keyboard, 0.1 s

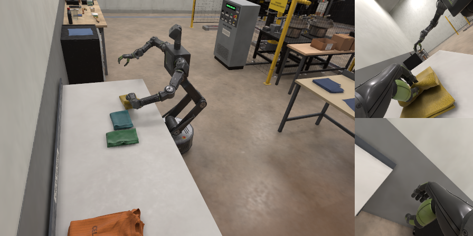R -502 1048 2399, -49 86 -10, -85 -50 -17, 47, tips 15 16 124, 21 78 125, 4 78 125, -13 78 122, -27 80 110. L -311 1131 1817, -23 79 57, 30 62 -73, 5, tips 15 -39 124, 21 -60 126, 4 -59 126, -13 -55 122, -28 -57 109. Base. Camera 2001, 5 58 81, 100 -8 0

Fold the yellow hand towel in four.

L> z7 thumb 0 1 0 little 0 -1 0
